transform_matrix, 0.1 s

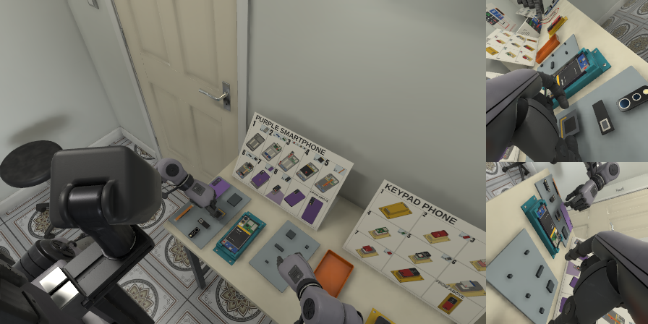R 482 -162 142, 57 3 -82, 8 99 9, 72, tips 15 -13 123, 26 105 125, 5 44 74, -11 40 66, -27 38 59. L 491 228 55, 16 -8 -98, -14 98 -10, 23, tips 15 -22 109, 24 -76 111, 5 -44 74, -11 -40 66, -27 -37 59. Base. Camera 131 -240 1021, 50 41 -76, 64 -77 1
right matrix: -0.815 0.076 0.574 0.482 0.112 0.993 0.027 -0.162 -0.569 0.086 -0.818 0.142; gripper: 0.072; thumb: 0.015 -0.013 0.123; index: 0.026 0.105 0.125; middle: 0.005 0.044 0.074; ring: -0.011 0.040 0.066; little: -0.027 0.038 0.059
left matrix: -0.976 -0.144 0.164 0.491 -0.159 0.984 -0.079 0.228 -0.150 -0.103 -0.983 0.055; gripper: 0.023; thumb: 0.015 -0.022 0.109; index: 0.024 -0.076 0.111; middle: 0.005 -0.044 0.074; ring: -0.011 -0.040 0.066; little: -0.027 -0.037 0.059
base: 0.000 0.000 0.000

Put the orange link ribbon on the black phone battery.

right matrix: -0.815 0.077 0.574 0.482 0.111 0.993 0.025 -0.162 -0.568 0.085 -0.818 0.142; gripper: 0.071; thumb: 0.016 -0.012 0.122; index: 0.026 0.104 0.125; ring: -0.012 0.040 0.065; little: -0.027 0.038 0.060
left matrix: -0.984 -0.158 0.078 0.489 -0.163 0.985 -0.061 0.271 -0.067 -0.073 -0.995 0.048; gripper: 0.010; thumb: 0.015 -0.031 0.108; index: 0.023 -0.066 0.110; ring: -0.012 -0.041 0.065
